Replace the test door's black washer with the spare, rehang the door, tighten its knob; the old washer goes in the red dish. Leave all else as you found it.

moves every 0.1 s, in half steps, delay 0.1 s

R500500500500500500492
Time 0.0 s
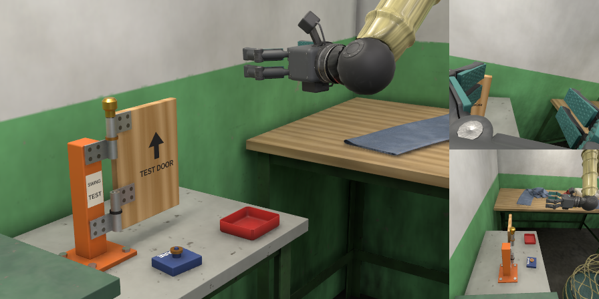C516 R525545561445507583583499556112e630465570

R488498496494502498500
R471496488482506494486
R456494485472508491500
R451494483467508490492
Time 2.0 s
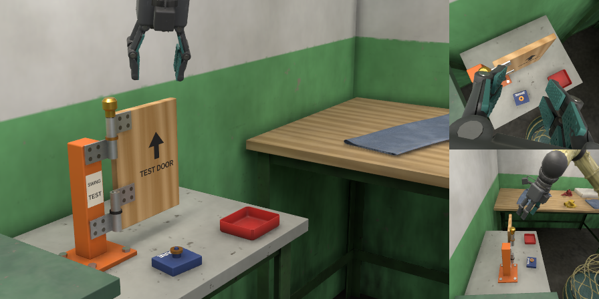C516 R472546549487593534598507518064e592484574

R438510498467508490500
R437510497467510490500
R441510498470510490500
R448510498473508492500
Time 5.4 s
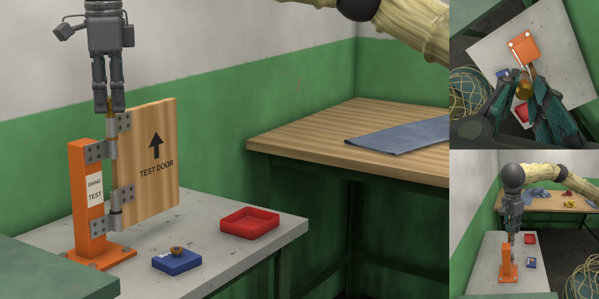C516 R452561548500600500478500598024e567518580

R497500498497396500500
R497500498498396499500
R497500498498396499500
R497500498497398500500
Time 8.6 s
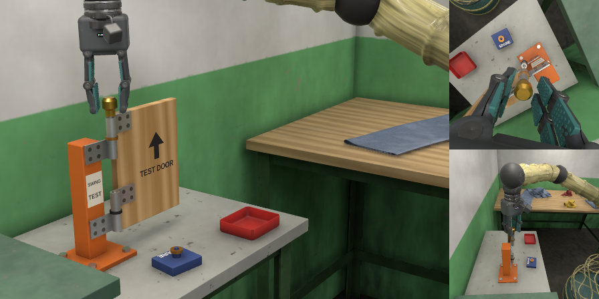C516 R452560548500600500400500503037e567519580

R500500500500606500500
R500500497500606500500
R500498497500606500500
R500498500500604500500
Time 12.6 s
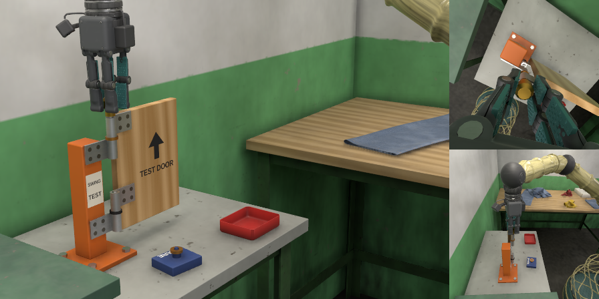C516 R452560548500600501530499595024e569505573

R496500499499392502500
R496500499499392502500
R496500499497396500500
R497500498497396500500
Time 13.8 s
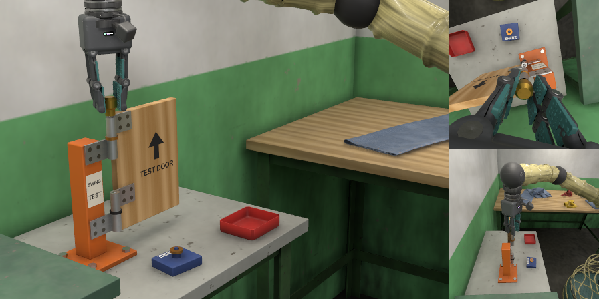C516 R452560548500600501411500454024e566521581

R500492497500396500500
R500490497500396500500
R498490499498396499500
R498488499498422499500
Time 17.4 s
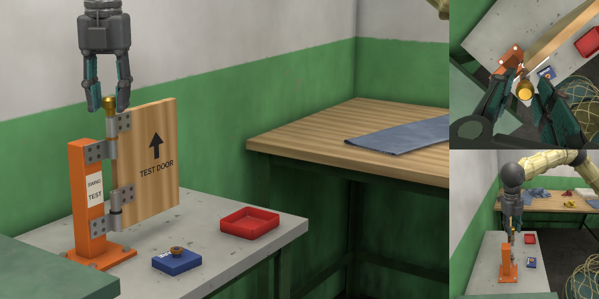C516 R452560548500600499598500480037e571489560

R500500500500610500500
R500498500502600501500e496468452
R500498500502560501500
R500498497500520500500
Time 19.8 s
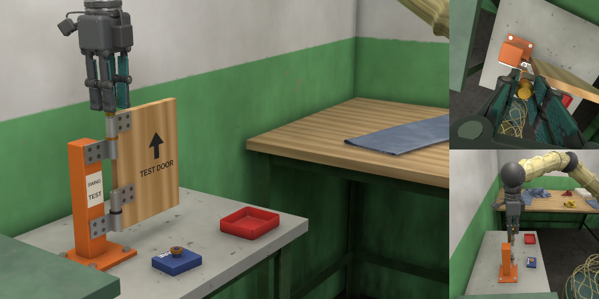C516 R452560548501600500544499590024e570501570

R496500499499394502500
R496500499497394500500
R496500499497394500500
R496500499497396500500
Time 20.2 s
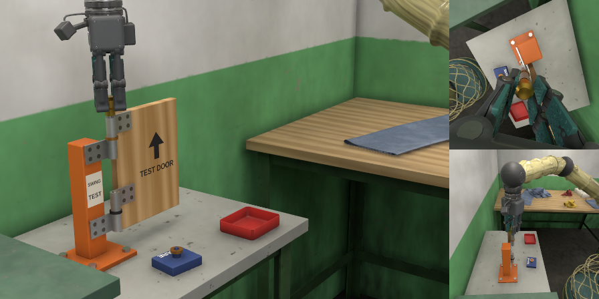C516 R452560548501600501466500594024e569508575

R497500498499396502500
R497500498499394502500
R497500498497394500500
R497498498497396500500
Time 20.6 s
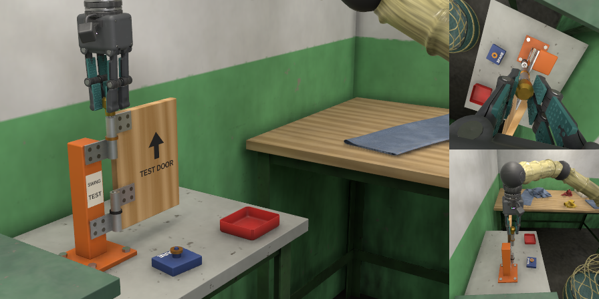C516 R452560548500600501409500542024e568513578

R497498498498396499500
R497496498500394500500
R497496498498394499500
R497494498498394499500
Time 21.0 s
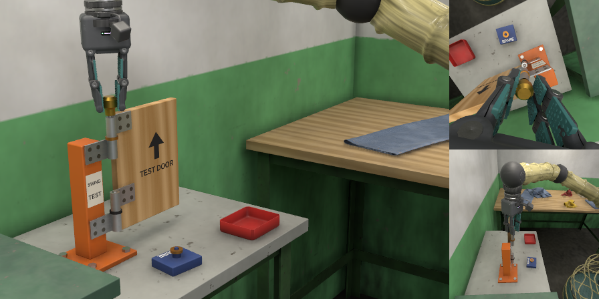C516 R452560548500600501406500466024e567519580

R498492499500396500500
R498492499500396500500
R498490499500396500500
R498488499498410499500
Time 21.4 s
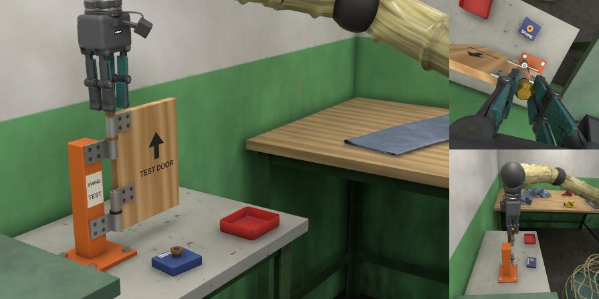C516 R452560548500600500458500409024e566523581

R498488499498450499500
hold
hold
R498494499499500502513
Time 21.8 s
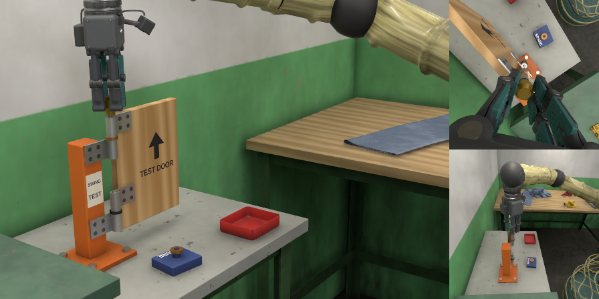C516 R452560548501600500498500400024e565525581

R498498499499508502500e506488499
R498502499500546500500e506472492
R500502497501584498500
R500500497500602500500
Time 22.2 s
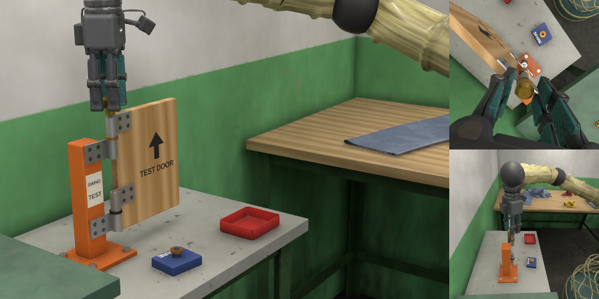C516 R452560548500600500484500401037e566522581

R500500500500606500500
R502500501500606500500
R501498498500604500500
R501498498502604501500
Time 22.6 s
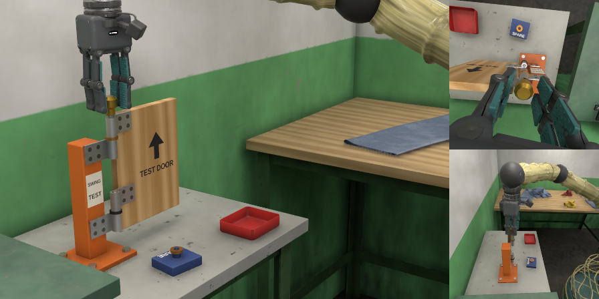C516 R452560548500600500419500441037e567517579

R500500500500606500500
R498500499500606500500
R500498497500606500500
R501498498500606500500
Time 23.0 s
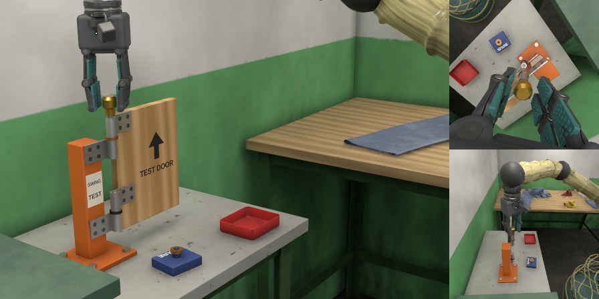C516 R452560548500600500401500516037e568512577

R502498501500604500500
R500500500500604500500
R500498500502606501500
R500498500503606500500
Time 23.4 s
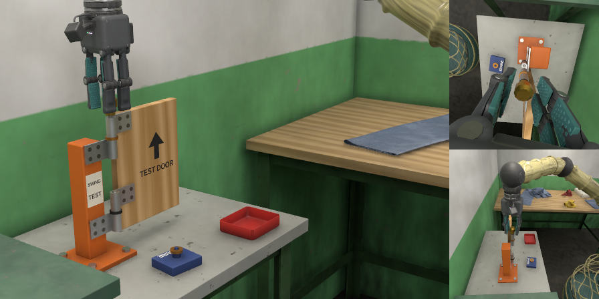C516 R452560548500600500442500582037e569507574

R500498500500606500500
R500500500500606500500
R500500500500608500500e505464474
R501498498500608500500
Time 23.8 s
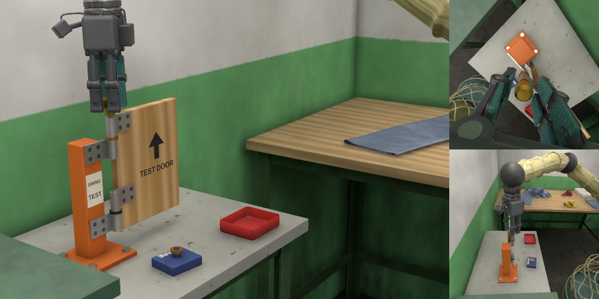C516 R452560548500600500518500598037e570500570

R500496497502610501500
R500500500502610501500
R500500500500612500500
R500498500500612500500
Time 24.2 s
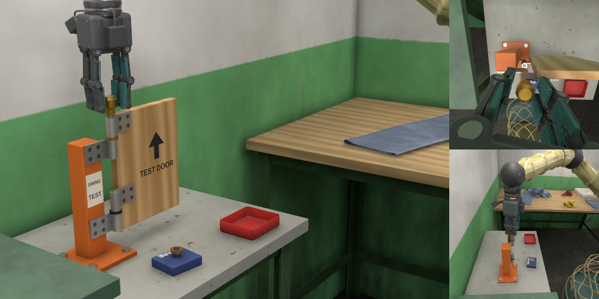C516 R452560548500600500585500553037e570493563

R500498500501610498500
R501498498501610498500e498464453
R500500500500610500500
R501498498502610501500
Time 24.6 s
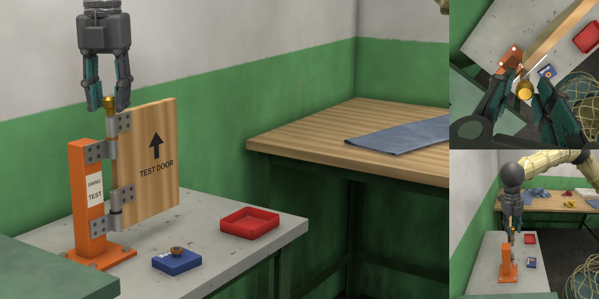C516 R452560548500600500596500472037e570486555

R500498500502610501500
R500498500500596500500
R500498500501556498500
hold
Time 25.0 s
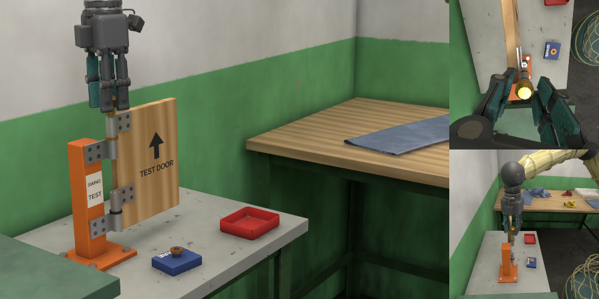C516 R452560548500600500548500412037e570479545

hold
hold
R501500498500500500463
hold
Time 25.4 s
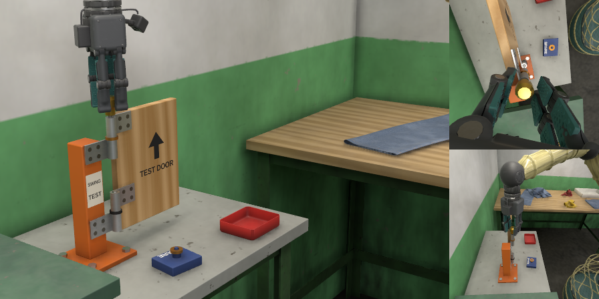C516 R452560548500600500541500409037e569479544

hold
hold
R500500500500486500500
R498500499500444500500e505526546
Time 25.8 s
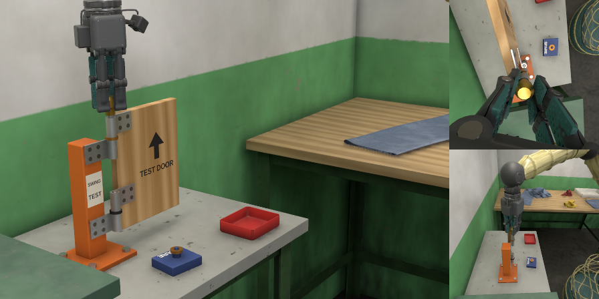C516 R452560548500600500542500409024e569479544

R500500500499406502500
R500498500497392500500
R500498500497390500500
R498500499497390500500
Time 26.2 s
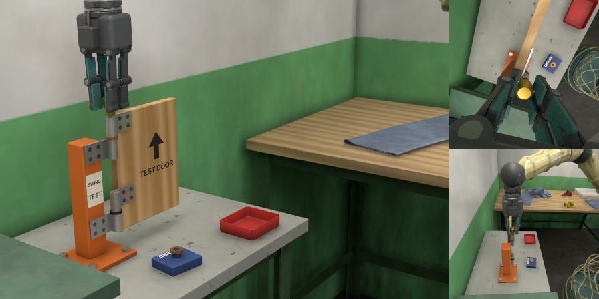C516 R452560548500600501589500455024e570485554

R498500499498388499500
R497500500498388499500
R497500500498390499500
R497500500497390500500
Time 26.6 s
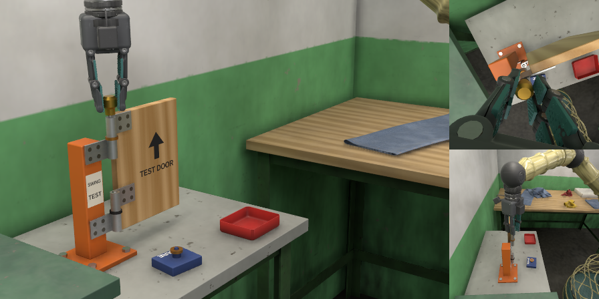C516 R452560548500600500593500536024e571492563

R497500500497392500500
R497500500500398500500e497526518
R497500500499404502500e499516512
R496500499499400502500
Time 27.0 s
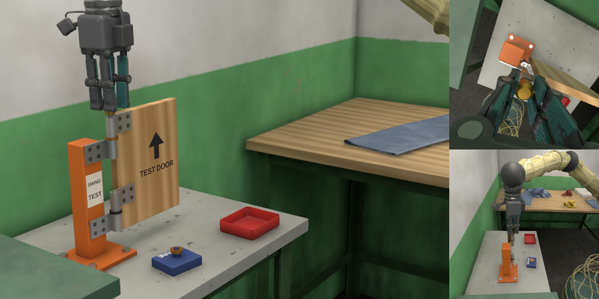C516 R452560548500600500541500591024e570499569

R496500499499394502500
R496500499497392500500
R496500499497394500500
R497500498497394500500
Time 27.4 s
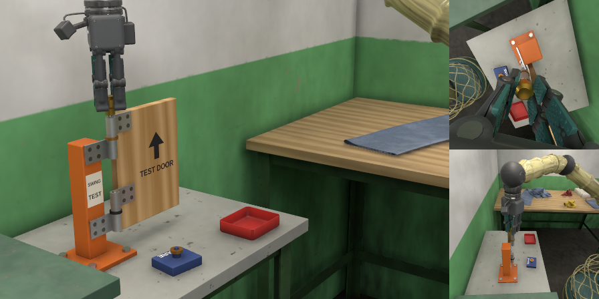C516 R452560548501600501465500594024e569504573

R497500498497394500500
R497500498497394500500
R497500498497394500500
R497498498498394499500
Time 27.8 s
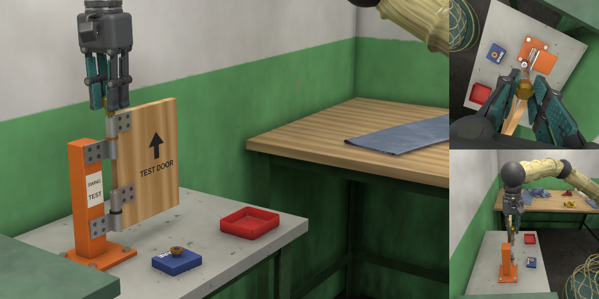C516 R452560548500600501409500541024e568511576

R497498498498394499500
R497496498498394499500
R497494498498394499500
R497494498498394499500
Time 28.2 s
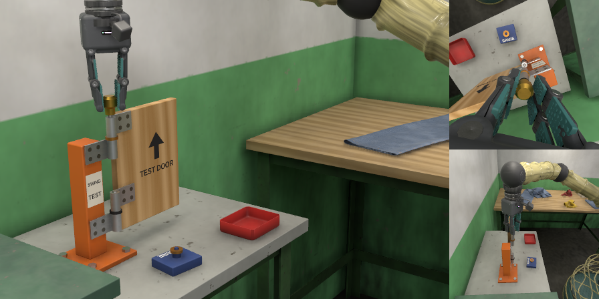C516 R452560548500600501407500464024e567516579

R498492499498394499500
R498492499498396499500
R498490499500394500500
R498488499500404500500
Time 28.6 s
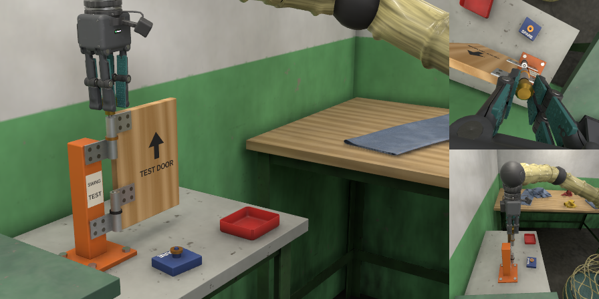C516 R452560548500600500459500409024e566521581

R498488499500442500500
hold
hold
R498490499500500500513
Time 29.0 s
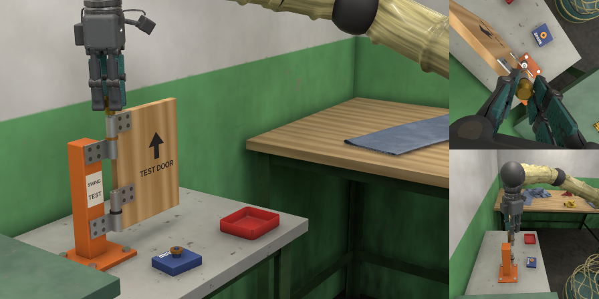C516 R452559548500600500494500400024e566524581

R498494499
R498498499500508500500
R500506497500542500500
R500504500500578500500
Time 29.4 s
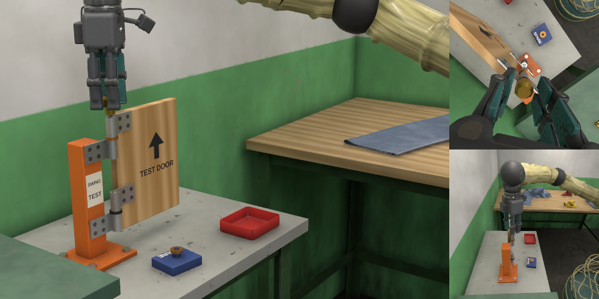C516 R452559548500600500488500401037e565523581

R501500498500596500500
R501498498500600500500
R500498500500600500500
R500500500500600500500
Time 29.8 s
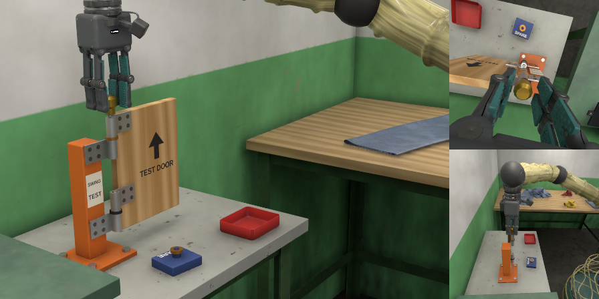C516 R452559548500600500426500433037e566520580

R500500500500600500500
R500498500500598500500
R501498498500598500500
R500498497502600501500
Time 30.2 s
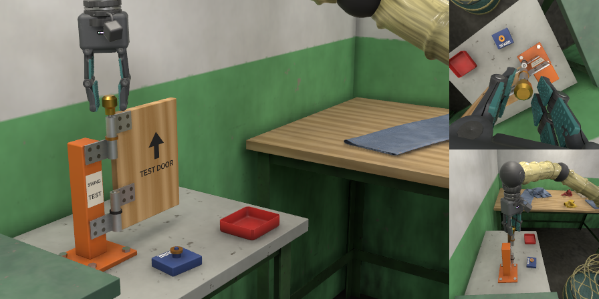C516 R452560548500600500400500501037e567515578

R498500499502600501500
R500500500500600500500
R500498500500600500500
R502498501500600500500e505468484
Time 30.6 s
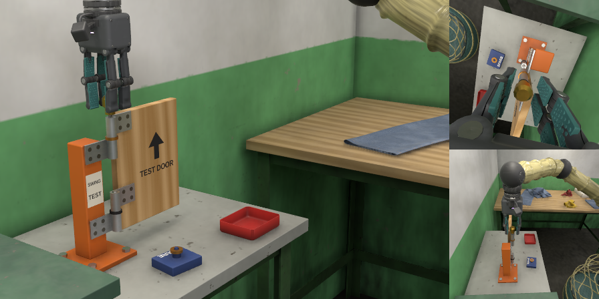C516 R452560548500600500428500569037e568510576

R501498498500600500500
R501498498500600500500
R500500500500600500500
R500500500502592501500
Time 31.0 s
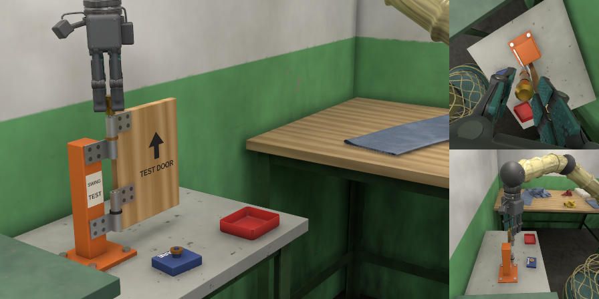C516 R452559548500600500495500600037e569504572

R500498500502556501500
R500498500500520500500
R500500500
hold
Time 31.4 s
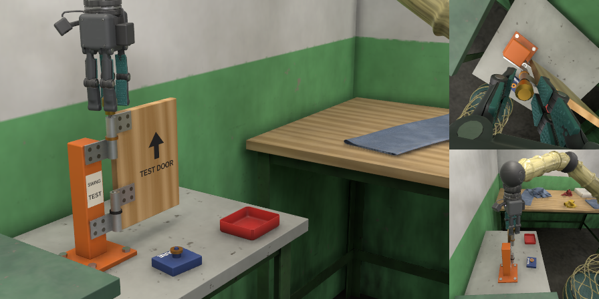C516 R452559548500600500530500595037e570500570

hold
hold
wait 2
R501498498
hold
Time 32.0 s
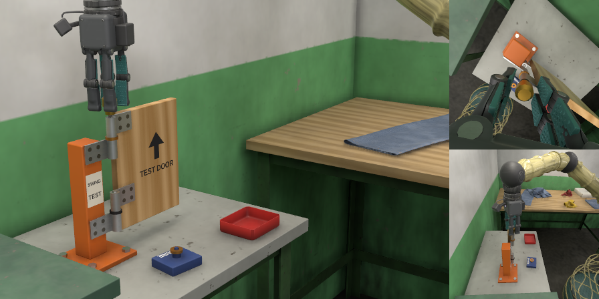C516 R452559548500600500529500596037e570500570

hold
hold
R498500499500500500463
hold
hold
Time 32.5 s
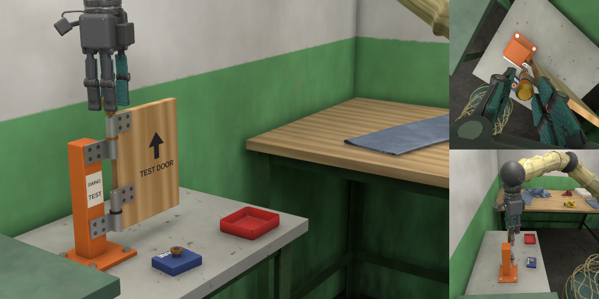C516 R452559548500600500529500596034e570500570

R500500497
R500500497500478500500
R500500497500438500500
R500500497500410500500
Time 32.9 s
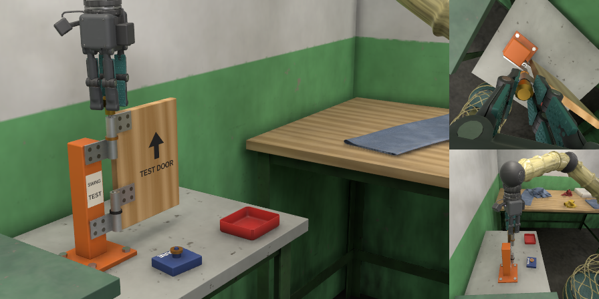C516 R452559548500600500523500597024e570501570

R500500497500400500500
R500500497500398500500
R500500497500398500500
R498500499498400499500
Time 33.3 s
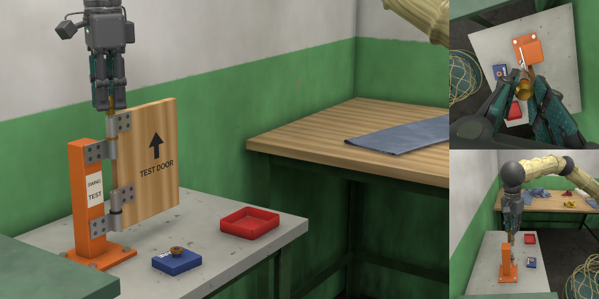C516 R452559548500600500455500589024e569506574

R498500499498400499500
R498500499497400500500
R498500499497398500500
R498498499498398499500
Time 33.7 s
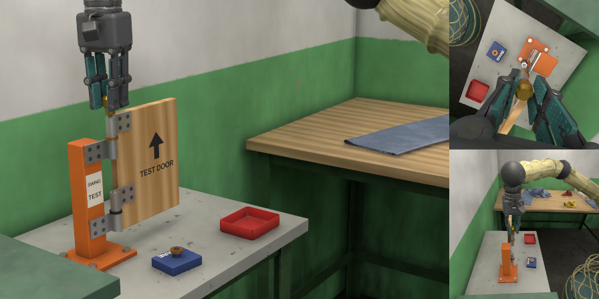C516 R452559548500600500406500535024e568512577

R498498499500400500500
R498496499500400500500
R498494499500398500500
R498494499500398500500
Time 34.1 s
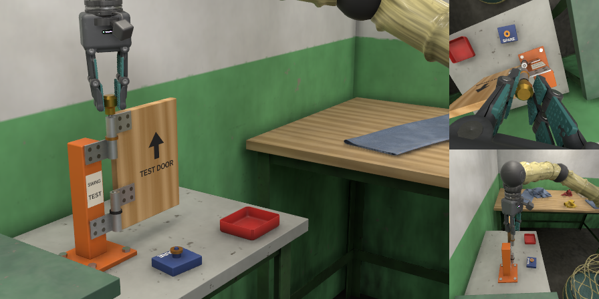C516 R452559548500600500408500461024e567517579

R497492498500400500500
R497490498500400500500
R497490498500398500500
R497488498500420500500
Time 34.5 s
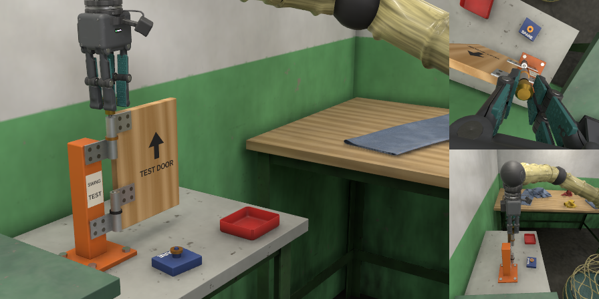C516 R452559548500600500459500409024e566522581

R498494499499462502500
hold
hold
hold
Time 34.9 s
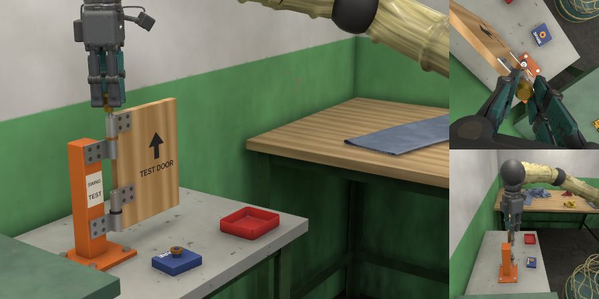C516 R452558548500600500494500400024e565523581

R511482496500504500500
R526472495502510501500
R559490492503520502500
R586518490505530504500
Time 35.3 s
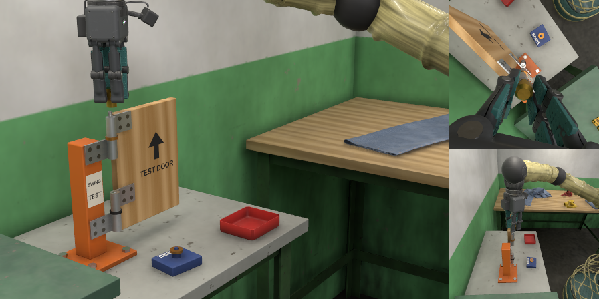C516 R454555547499600500490500400024e568521582

R592538495502536504500
R582548497500536503500
R564564506500538500500
R546578512498538499500
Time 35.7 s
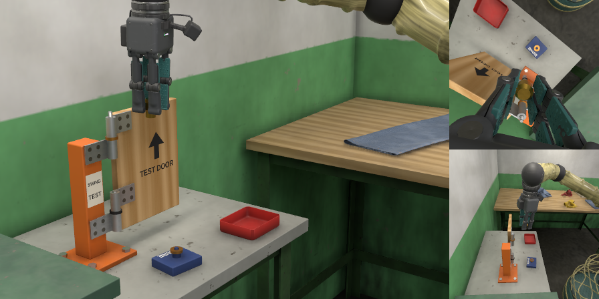C516 R472562546496600504466502406024e583521594

R529590522497538498500
R519596527497538498500
R514598528498536499500
R514598528497536500500
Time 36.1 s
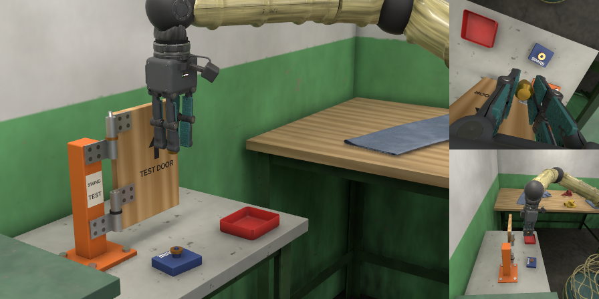C516 R480581551498600503441501420024e589527600

R513596530497538500500
R513598530497538500500
R513598530498536499500
R514596528497534498500e509550517
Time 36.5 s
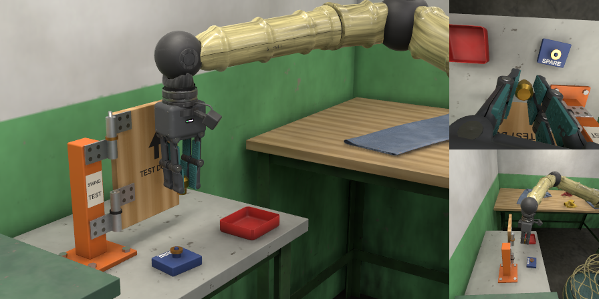C516 R482603557499600502421500439024e593536605

R510586523497530500500e511546516
R508576516500522500500e503540510
R504556508500510500500e501528506
R502538501
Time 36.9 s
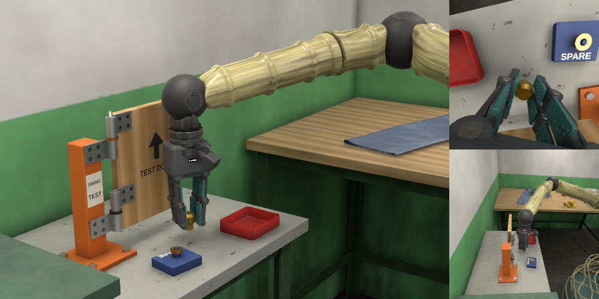C516 R484622562500600500409500458024e594546608

R501520498
hold
hold
R500500500500500500510
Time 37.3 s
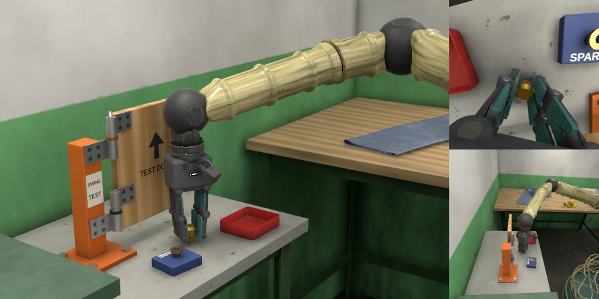C516 R485627563500600500409500459024e594548608

R500500500500500500520
hold
hold
hold
